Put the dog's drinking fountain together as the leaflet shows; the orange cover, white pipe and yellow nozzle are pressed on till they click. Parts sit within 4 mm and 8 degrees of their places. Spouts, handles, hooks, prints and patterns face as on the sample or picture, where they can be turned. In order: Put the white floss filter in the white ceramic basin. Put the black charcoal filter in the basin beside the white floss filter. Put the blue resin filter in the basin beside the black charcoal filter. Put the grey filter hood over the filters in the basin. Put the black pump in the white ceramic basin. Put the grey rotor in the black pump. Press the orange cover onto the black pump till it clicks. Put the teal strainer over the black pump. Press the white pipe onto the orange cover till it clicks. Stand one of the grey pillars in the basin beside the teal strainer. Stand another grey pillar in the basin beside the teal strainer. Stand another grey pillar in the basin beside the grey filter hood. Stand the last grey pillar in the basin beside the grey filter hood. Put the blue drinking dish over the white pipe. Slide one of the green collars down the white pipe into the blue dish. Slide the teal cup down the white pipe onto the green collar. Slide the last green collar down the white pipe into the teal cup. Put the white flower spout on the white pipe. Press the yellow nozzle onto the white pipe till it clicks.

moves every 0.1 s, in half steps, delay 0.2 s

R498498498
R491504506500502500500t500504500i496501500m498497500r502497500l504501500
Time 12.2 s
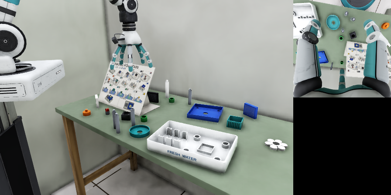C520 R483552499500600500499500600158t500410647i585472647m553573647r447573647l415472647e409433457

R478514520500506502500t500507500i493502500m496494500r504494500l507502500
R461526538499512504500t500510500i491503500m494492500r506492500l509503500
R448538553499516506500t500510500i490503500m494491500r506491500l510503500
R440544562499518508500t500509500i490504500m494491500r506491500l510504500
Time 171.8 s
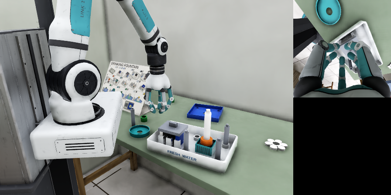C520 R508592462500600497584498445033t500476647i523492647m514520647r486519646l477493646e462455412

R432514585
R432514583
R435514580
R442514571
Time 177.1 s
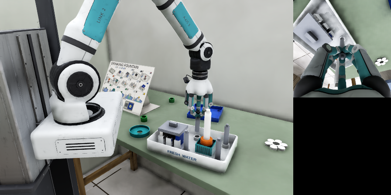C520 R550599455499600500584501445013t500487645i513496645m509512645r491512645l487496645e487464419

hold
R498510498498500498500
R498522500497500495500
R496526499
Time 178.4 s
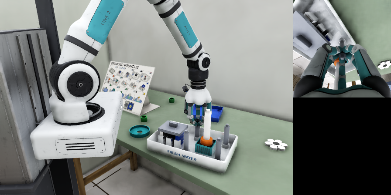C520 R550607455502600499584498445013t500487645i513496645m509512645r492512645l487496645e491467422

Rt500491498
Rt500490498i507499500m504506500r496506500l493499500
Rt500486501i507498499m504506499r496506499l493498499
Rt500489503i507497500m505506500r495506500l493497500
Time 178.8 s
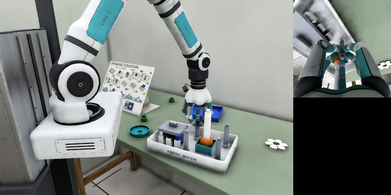C520 R550607455502600499584498445028t500477643i520494645m512517645r488517645l480494645e491467422

Rt500493504i509496501m506508501r494508502l491496501
Ri510496502m506508502r494508502l490496502
Ri507498502r496506502
hold
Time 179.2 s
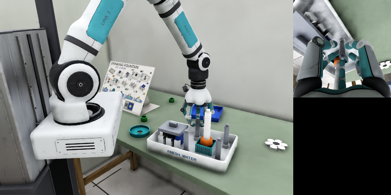C520 R550607455502600499584498445048t500466646i529490645m518525645r482525646l471490645e491467422

Rl498500501
hold
R498496500
R498480500
R498462498
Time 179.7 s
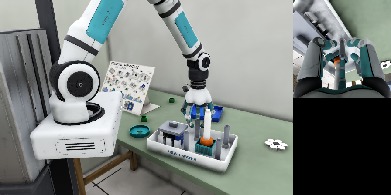C520 R550607455502600499584498445053t500466646i532490647m520528646r480528647l467489646e491467422

R496458497
R498466498
R498480498
hold
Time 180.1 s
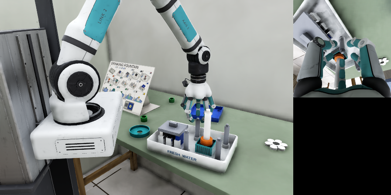C520 R550599455502600499584498445053t500466646i532490647m520528646r480528647l467489647e487464419

hold
hold
R503502519t500496500i504499500m502503500r498503500l497499500
R511510543500498500500t500493500i507498500m504506500r495506500l494498500
R518518568500496500500t500490500i510497500m506508500r494508500l491497500
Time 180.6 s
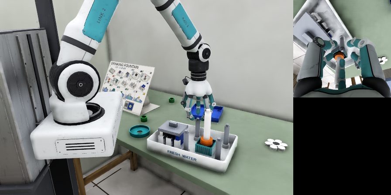C520 R550599455502600499584498445053t500466646i532490647m520528646r480528647l467489647e486464419

R525524584502496500500t500489500i511496500m507509500r493509500l489496500
R530526593502496500500t500488500i512496500m507510500r493510500l488496500
R531526595502496500500t500488500i512496500m507510500r493510500l488496500
R534524594502496500500t500488500i512496500m507510500r493510500l488496500
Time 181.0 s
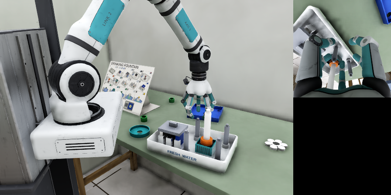C520 R555603471501600499585498447075t500454646i543486647m527537646r473537647l457486647e494472430

R538524592502496500500t500489500i512496500m507510500r493510500l488496500
R540526593502496500500t500489500i511496500m507510500r493510500l489496500
R542526591502496500500t500489500i511496500m507510500r493510500l489496500
R545526589502496500500t500488500i511496500m507510500r493510500l489496500
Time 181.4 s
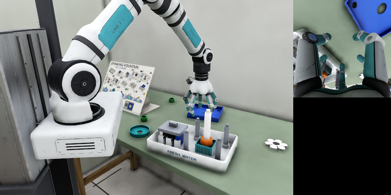C520 R562608490500600499586499450100t500442647i555482647m534547646r466547647l445482647e500482439

R547524588502496498500t500488500i512496500m507510500r493510500l488496500
R546524582502496498500t500488500i512496500m507510500r493510500l488496500
R542520573502496498500t500489500i511496500m507510500r493509500l489496500
R531514552t500491500i511497499m507509499r493509499l489497499
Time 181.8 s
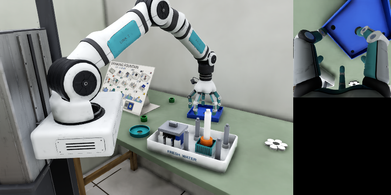C520 R573615512500600499588500453132t500425647i570477647m543560647r457560647l430477647e508505452

R520508534502498498500t500492500i510497499m507508499r493509499l490497499
R510500514m504506500
R502498502t500495500
R498496498500500500500
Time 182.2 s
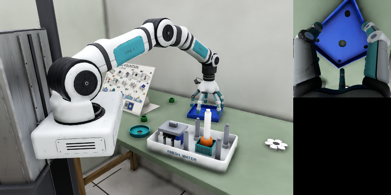C520 R579619522500600500589500454158t500413647i584473646m552571646r448571646l416473646e511518456

hold
Rm500499500
Rt500492496i507498497m505507496r495507496l493498497
Rt500487492i513496493m508510493r492511493l487496493
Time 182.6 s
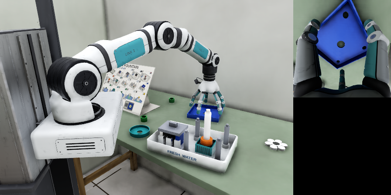C520 R579619522499600500589500454158t500409647i586472646m553573647r447573646l414472646e511518456

Rt500488493m508510493
Rm505507495r495507495
Rm503504497
hold
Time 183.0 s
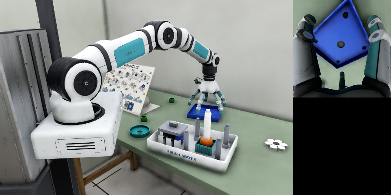C520 R579619522500600500589500454158t500399640i595469641m559581641r441582641l405469641e511518456

hold
hold
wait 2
R500512498
R500528500
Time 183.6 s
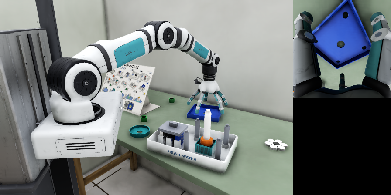C520 R579619522500600500589500454158t500396639i598468639m562585639r438585639l402468639e511518456

R498534498
R498524498
R498512498
hold
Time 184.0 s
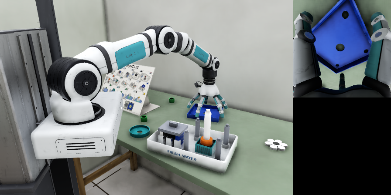C520 R580624522499600500589500454158t500396639i598468639m562585639r438585639l402468639e511522457

hold
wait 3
R496496497
hold
hold
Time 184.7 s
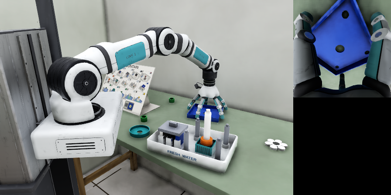C520 R580625522500600500589500454158t500396639i598468639m562585639r438585639l402468639e512523457

hold
Rt500517508i484505507m489485508r511485508l517505507
Rt500518509i482506509m488483510r512483510l519506509
Rt500525510i469510511m481473512r519473512l531510511
Rt500508504i494502503m494492504r505492504l507502503
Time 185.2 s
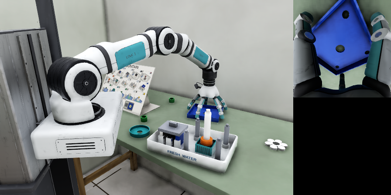C520 R580625522500600500589500454158t500399641i596469641m560583640r440583640l404469640e512523457

Rt500520507i478507506m484477508r516477508l524508506
Rt500533509i459513506m474462508r526462508l542513506
Rt500543509i446517504m466451506r534451506l555517504
Ri447516504m468452506
R498488498t500542508r531452506
R498468498i448515504m470452506r529452506
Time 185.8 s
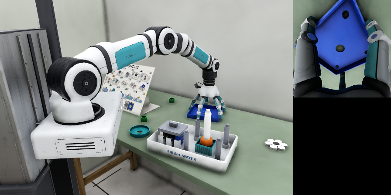C520 R580625522500600500589500454158t500404644i586473646m553576644r447577644l414473645e512523457

R498444491
R495428481t500541508i449514504m471452506r528452506l553515503
R493422462
R490428441500502500500m472452506r527452506
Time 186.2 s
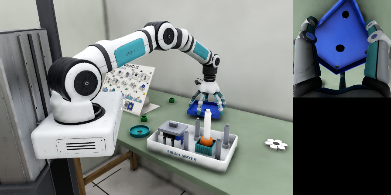C520 R580618521500600500589500454158t500404644i586473646m553576644r447577644l414473645e511519456

R490436421
R489442406500504500500
R486446400i449514504m474452506r525452506
R484448397498504500500
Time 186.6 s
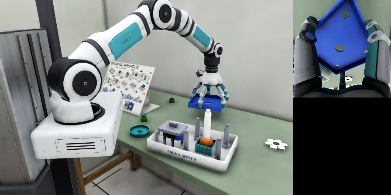C520 R578603508500600500588500453158t500404644i586473646m553576645r447576645l414473645e508500449

R484448399
R481446401500504502500
R477446402
R475448402500504502500t500542509m475453506r524452506l553515504
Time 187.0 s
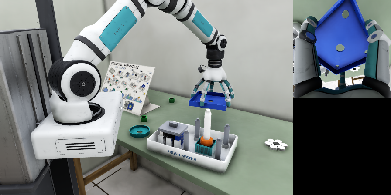C520 R575593487501600500587499451158t500404644i586473646m553576645r447576645l414473645e502482436

R473448404498504500500
R469448403
R465448404498502502500t500543509m476453506r523452506
R464448406500504502500
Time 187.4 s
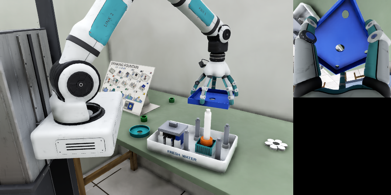C520 R570582466500600500586500449158t500404644i586473646m553576645r447576645l414472645e494470423

R464448406
R462450406498504500500i448514504m477453506r522452506
R465472414
R470510431498502502500
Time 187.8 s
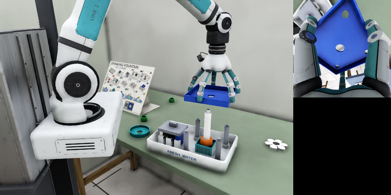C520 R562572446500600500585500447158t500404644i586473646m553576645r447576645l414472645e482460412

R480536454500502502500
R492538478m479453506r520452506l554515503
R497526493
hold
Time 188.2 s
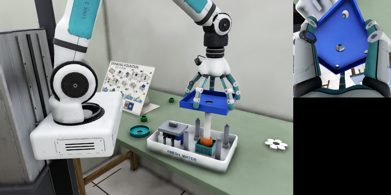C520 R557575433500600500584500446158t500403644i586473646m553576645r447576645l414472645e475457406

R498500498
hold
hold
Rt500544509m480454506r519453506
R498500500
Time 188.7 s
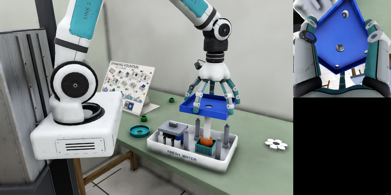C520 R557577433500600500584500445158t500403644i586472646m553576645r447576645l414472645e477458406

R496512499
R494526501498502500500m481454506r518453506
R496530499
R498528500
R496534497
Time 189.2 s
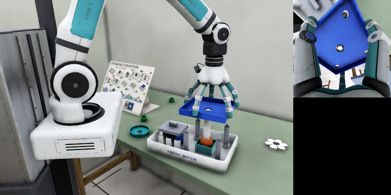C520 R557582434500600499583499445158t500403644i586472646m553576645r447576645l414472645e479459408

R496546497i448513503m482454506r517453506
R498552498
R498552498
R498544498t500545509i448513504m483454506r516453506
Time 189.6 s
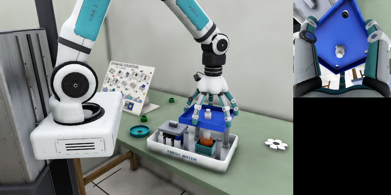C520 R556592434500600499583500445158t500403644i585472646m554576645r446576645l414472645e485461409

R498534498
R498516498
R496504497m484455506r515453506
hold
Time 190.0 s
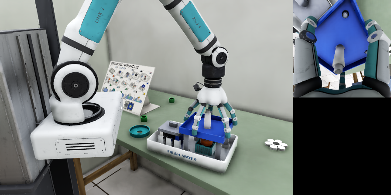C520 R557600434500600499583500445158t500403644i586472646m554575645r446576645l414472645e489464411

hold
Rt500519506i476506506m495483505r504482505l526506506
Rt500479485i513496493m508511492r492511492l487496493
R498498498t500478483i515495492m509513491r491513491l485495492
Rt500479484i515495492m509513491r491513491l485496492
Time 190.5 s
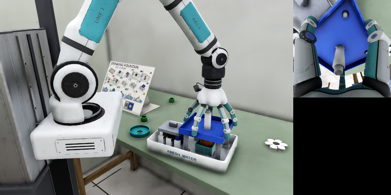C520 R556600434500600499583500445158t500403643i586472645m554576644r446576644l414472645e490464411

R498498498i515495491m509512490r491512490l485496491
Rt500501501i511497492m506506494r494506494l489497492
Rt500506505i506498495m503502497r497502497l494498495
Rt500506506i502500499m500500501r500500501l498499499
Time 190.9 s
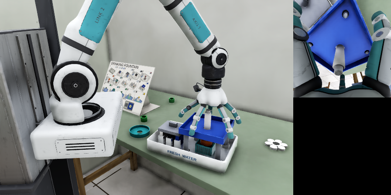C520 R556600433500600499583500445158t500381627i602467637m563589635r437589635l399467637e490464411

Rt500504504i499500500l501500501
Rt500502502i499500501l501500501
Rm500499501r500499501
Rm500499500r500499500
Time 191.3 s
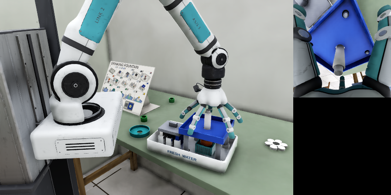C520 R556600433500600499583500445158t500387632i607465633m566592633r434592633l392465633e490464411

R498494498t500521512i477508513m486480513r514480513l523507513
R498478498t500528514i474509513m484478513r516478513l526508513
R496458499t500528511i474509511m484478511r516478511l526509511
R486436508t500514505i482506504m491487504r509487504l518506504
R474426522t500499501i487504501m499499501r500499501l513504501
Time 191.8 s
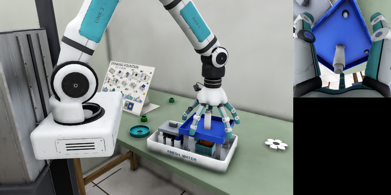C520 R556597433500600499583500445158t500407644i587472644m555576644r446575644l413471644e487462410

R454450542i488504500l512504500
R436486560i489503500m503504500l511504500
R429510566502500500500i489503500l511504500
R427518566i489503500l511504500
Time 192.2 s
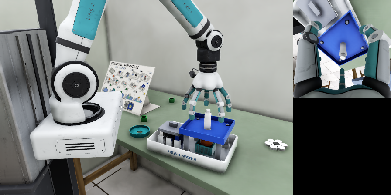C520 R551586438500600499583499445158t500412647i572477646m551570646r449570646l428477646e478458409

R427520566i489504500l511503500
R429520568i488504500l511503500
R430520571i488504500l511503500
R432520571i488504500l512504500
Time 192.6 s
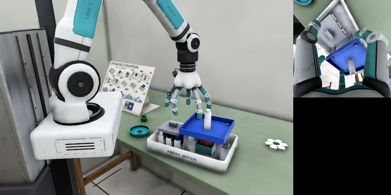C520 R534590455500600499583499445158t500411647i557481646m552571646r448571646l443482646e472457414

R434520573i489504500l511504500
R436520574i489504500l511504500
R439520576i489504500l511504500
R441520579i489503500l511504500
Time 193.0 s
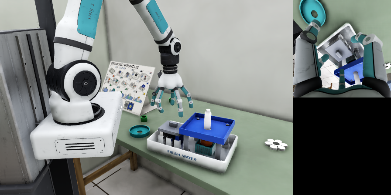C520 R520595471500600499583499445158t500411647i544486647m552571646r448571646l456486646e471459421

R443520579t500513502i494502499m494492503r506492503l506502499
R445520579t500527503i481506492m482475505r518475505l519506492
R446520582t500508500i499500500m499498500r502498500l501500500
R449522580t500501498i500500502m501502498r499502498l501500502
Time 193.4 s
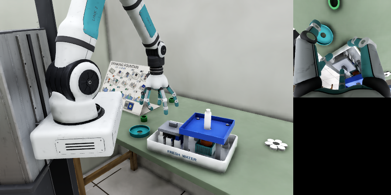C520 R507599488500600499583499445152t500417648i533489646m549568648r451568648l466489646e470462432

R452530575504500501500t500498497m505506496r496506496l495498504
R458540563t500506499m498498498r501498498
R469552545t500510500m495493499r505493499
R480558529t500510500m494492500r506492500
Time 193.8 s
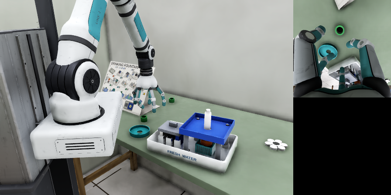C520 R497605506500600500583500445138t500426647i531490647m546563647r454563647l469490647e469469444

R490548512t500511500m494491500r506491500
R497532504t500511500m494491500r507491500
R498516498t500512500m494491500r507491500
Rt500512500m494491500r507491500
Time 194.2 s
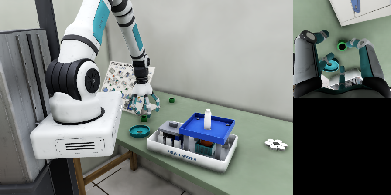C520 R493616511500600500583500445118t500437647i531490647m540555647r460555647l469490647e470474451

Rt500512500m493491500r507491500
R500498498t500511500m493491500r507491500
Rt500511500m493491500r507490500
Rt500511500m493490500r507490500
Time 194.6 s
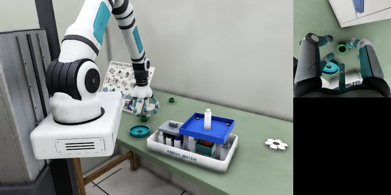C520 R493618511500600500583500445091t500451647i531490647m533545647r468545647l469490647e470475452

Rt500506500m493490500r507490500
R500500498t500506500m493490500r507490500
Rt500507498i492503497m495493497r505493497l508503497
Rt500518493i477507489m487482491r513482491l522507490
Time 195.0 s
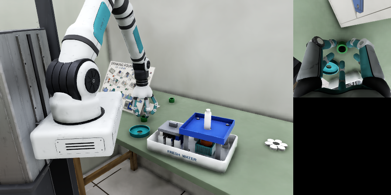C520 R493618511500600500583500445064t500464647i531490647m525534647r476534647l469490647e470475452

Rt500501500i501500500m499498500r501498500l499500500
Rm500501502r499501502
Rm504505504
Rt500496501m502503502
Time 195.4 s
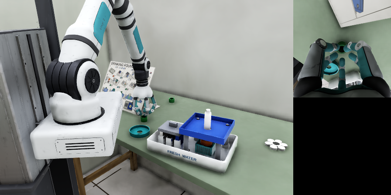C520 R493618511500600500583500445033t500476643i517494641m515521642r486520642l482494641e470475452

Rl497499501
Ri501499500
hold
hold
hold
